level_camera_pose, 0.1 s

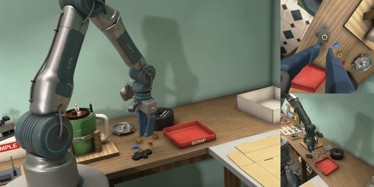R -46 594 1332, -7 99 9, -59 -12 80, 22. Camera 681, -3 31 95, 100 10 0
R489648583493599509441488580022

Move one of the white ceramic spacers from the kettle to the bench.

R482634584493600507443490582022
